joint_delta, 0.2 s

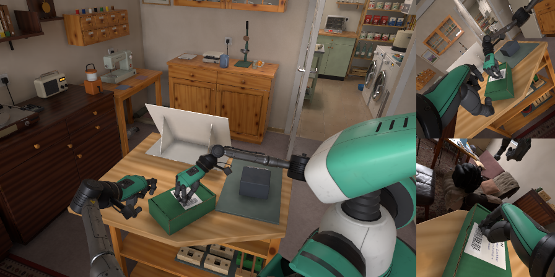R joints 74 23 -61 77 93 -60 -39, 570 52 84, 5 24 -97, 19 95 24, 0, tips 15 45 121, 25 50 126, 4 48 124, -10 41 60, -22 40 55. L joints 129 62 -122 84 -20 63 105, 540 229 212, 8 -36 -93, -21 91 -37, 28, tips 16 -17 107, 16 -77 107, 6 -44 74, -10 -40 66, -21 -39 59. Torso joints 232. Base. Camera -7 564 791, 59 -64 -49, -72 -69 3

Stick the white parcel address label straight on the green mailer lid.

R502498500496501494501501t499498501i499500500m500502502l500500500 L499498500498501501500500t500500500m500500500r500500500l500500500 B500500500
